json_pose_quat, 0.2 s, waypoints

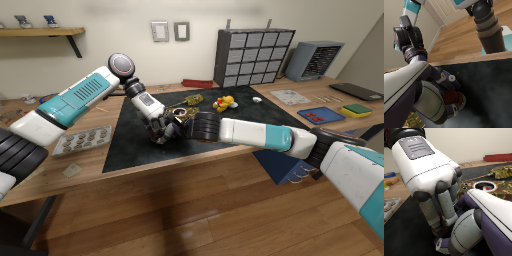R 553 32 18, 10 74 -66, 99 -14 0, 26, tips 15 16 122, 15 78 123, 6 36 87, -9 32 78, -18 32 70. L 552 47 39, 0 0 -100, 71 71 0, 22, tips 15 -27 122, 24 -64 123, 6 -64 123, -8 -28 64, -17 -31 57. Camera 186 -17 356, 74 -15 -66, -20 -98 0
{"right": {"position": [0.553, 0.032, 0.018], "rotation": [0.269, -0.689, -0.598, -0.308], "gripper": 0.026, "thumb": [0.015, 0.016, 0.122], "index": [0.015, 0.078, 0.123], "middle": [0.006, 0.036, 0.087], "ring": [-0.009, 0.032, 0.078], "little": [-0.018, 0.032, 0.070]}, "left": {"position": [0.552, 0.047, 0.039], "rotation": [0.001, 0.382, 0.924, -0.002], "gripper": 0.022, "thumb": [0.015, -0.027, 0.122], "index": [0.024, -0.064, 0.123], "middle": [0.006, -0.064, 0.123], "ring": [-0.008, -0.028, 0.064], "little": [-0.017, -0.031, 0.057]}}

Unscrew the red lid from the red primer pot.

{"right": {"position": [0.555, 0.042, 0.014], "rotation": [0.262, -0.693, -0.601, -0.299], "gripper": 0.027, "thumb": [0.015, 0.015, 0.122], "index": [0.016, 0.079, 0.123], "little": [-0.017, 0.032, 0.070]}, "left": {"position": [0.553, 0.048, 0.039], "rotation": [0.001, 0.381, 0.924, -0.002], "gripper": 0.008, "thumb": [0.017, -0.041, 0.118], "index": [0.023, -0.057, 0.121], "middle": [0.006, -0.059, 0.121], "ring": [-0.008, -0.029, 0.063], "little": [-0.016, -0.031, 0.058]}}
